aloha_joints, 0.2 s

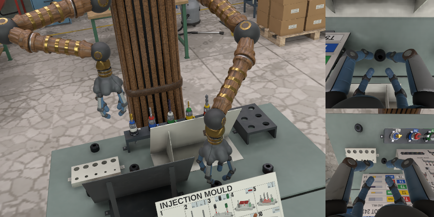R joints 70 88 -110 138 73 -77 25, 450 -281 1127, 0 1 -100, 70 71 1, 58, tips 0 -39 179, 39 0 179, 0 39 179, -39 0 179. L joints 17 74 -115 63 86 -61 5, 763 82 905, 0 0 -100, -71 71 1, 58, tips 0 39 179, 39 0 179, 0 -39 179, -39 0 178. Torso joints 560. Base. Camera 1718 -282 1884, -84 15 -53, 23 97 -10
[0.299, 1.291, -2.013, 1.092, 1.504, -1.057, 0.088, 0.30, 0.000, 0.039, 0.179, 0.039, 0.000, 0.179, 0.000, -0.039, 0.179, -0.039, 0.000, 0.178, 1.217, 1.541, -1.923, 2.412, 1.278, -1.352, 0.442, 0.30, 0.000, -0.039, 0.179, 0.039, 0.000, 0.179, 0.000, 0.039, 0.179, -0.039, 0.000, 0.179, 0.560, 0.000, 0.000, 0.000]

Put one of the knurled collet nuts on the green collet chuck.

[0.299, 1.286, -2.015, 1.089, 1.497, -1.051, 0.090, 0.29, 0.000, 0.039, 0.178, 0.038, 0.000, 0.178, 0.000, -0.038, 0.178, -0.038, 0.000, 0.178, 1.218, 1.541, -1.924, 2.412, 1.278, -1.352, 0.442, 0.29, 0.000, -0.039, 0.180, 0.039, 0.000, 0.179, 0.000, 0.039, 0.179, -0.039, 0.000, 0.179, 0.560, 0.000, 0.000, 0.000]
